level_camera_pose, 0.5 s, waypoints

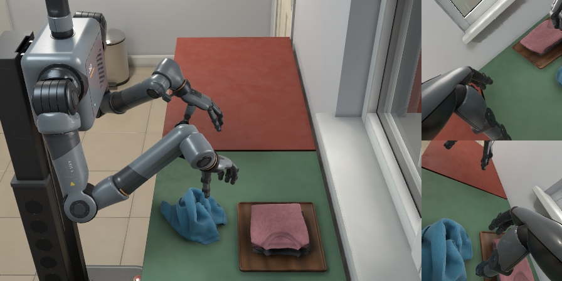R -1 1057 1259, 0 100 0, 57 0 83, 71, tips 17 4 124, 28 91 125, 6 92 125, -16 90 121. L -46 1031 1533, 0 100 0, -100 0 2, 96, tips 17 13 122, 29 -106 123, 6 -107 125, -18 -107 121. Base. Camera 1224, -1 58 81, 100 1 0
R500764565500600500557500583071t500500500i500500500m500500500r500500500 L488758633500600500400500502096t500500500i500500500m500500500r500500500 B500500500

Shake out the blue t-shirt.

R502774567499600501525500597059t500504500i500494500m500490500r500493500
